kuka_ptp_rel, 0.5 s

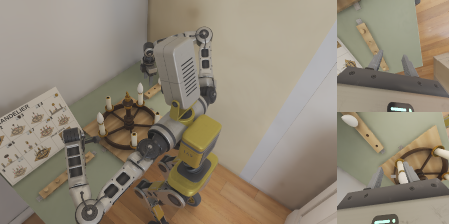R joints 142 39 -140 108 -55 70 159, 416 -216 212, 0 1 -100, -91 41 0, 56. L joints 105 96 -90 129 -81 103 -89, 280 380 181, 0 0 -100, -84 55 0, 53. Torso joints 332. Base. Camera -285 627 1147, 36 -57 -74, -79 -61 8

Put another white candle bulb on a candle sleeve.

R: PTP_REL {A1 -15.59, A2 19.21, A3 14.24, A4 -9.11, A5 -17.07, A6 12.97, A7 -20.65}
L: PTP_REL {A1 0.09, A2 -0.01, A3 0.11, A4 0.00, A5 0.12, A6 0.15, A7 0.04}
